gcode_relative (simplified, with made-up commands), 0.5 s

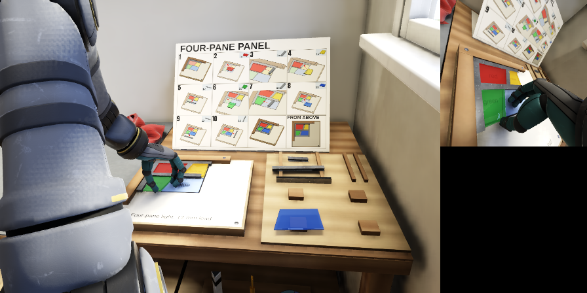R 508 108 891, -1 0 -100, 63 -78 0, 30, tips 12 18 104, 20 60 105, 5 60 105. Base. Camera -72 -123 1269, 88 16 -44, 14 -99 -7

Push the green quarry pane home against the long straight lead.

G91 G1 X2.3 Y12.1 Z0.5 A0.0 B0.0 C0.0 S30.3
M100 (thumb) 0.7 1.2 0.0
